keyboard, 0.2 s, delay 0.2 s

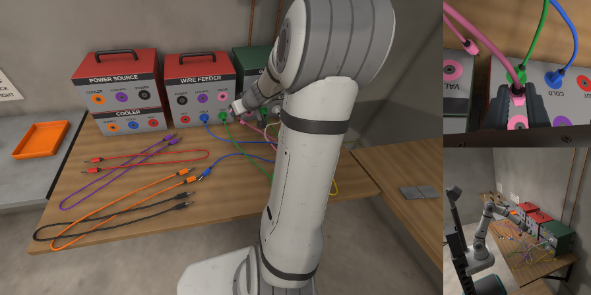R 57 491 651, -33 78 54, -85 0 -52, 18. Base. Head -15 47. Camera 624, 0 73 69, 100 0 0

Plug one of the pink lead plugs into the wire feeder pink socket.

> a7 r5 w5 e5 x17
